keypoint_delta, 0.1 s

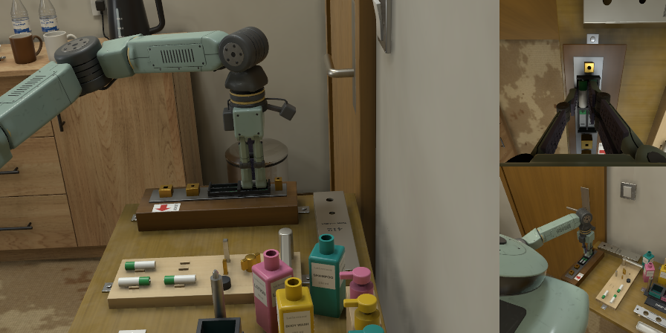R -32 539 1147, 0 100 0, -4 0 -100, 18. Base. Camera 610, -3 41 91, 100 8 0

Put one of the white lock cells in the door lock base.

R499490499501499504500499495 B500500500
